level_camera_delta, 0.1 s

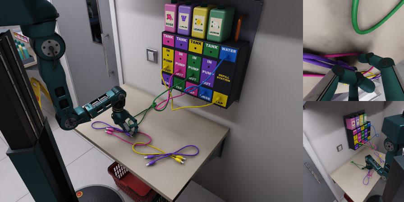R -122 799 869, 51 83 -22, 82 -54 -18, 30, tips 0 29 106, 17 10 152, -19 11 152. Base. Camera 1713, -1 56 83, 100 2 0

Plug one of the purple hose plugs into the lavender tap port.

R500493500502500501501t500500499i501501501m501500500 B500500500
